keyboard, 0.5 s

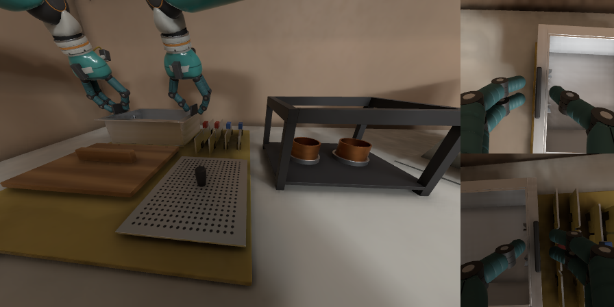R -108 71 470, 4 91 42, 99 0 -11, 28, tips 0 -23 145, 12 22 147, -12 21 147. L -350 71 496, 5 90 43, 99 0 -11, 28, tips 0 23 145, 12 -22 146, -12 -22 146. Base. Camera 176, 0 43 90, 100 0 0

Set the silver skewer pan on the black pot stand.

R> f1 x10 thumb 0 5 0 index 0 -5 0 middle 0 -5 0 L> f1 x9 thumb 0 -5 0 index 0 4 0 middle 0 4 0
